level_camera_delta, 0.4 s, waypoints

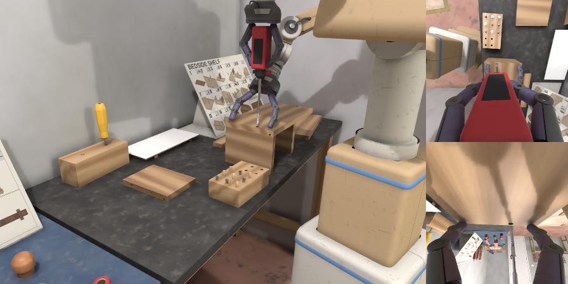R 112 282 925, -38 76 -52, 81 0 -59, 111, tips 0 -64 146, 0 64 146. L 128 113 901, 0 100 -1, -85 0 52, 34, tips 0 26 144, 0 -25 146. Base. Camera 430, 0 36 93, 100 0 0

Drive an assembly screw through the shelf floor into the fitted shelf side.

R501503500500500500498t500500500i500497501 L500510501500500500485t500456473i500559452 B500500500
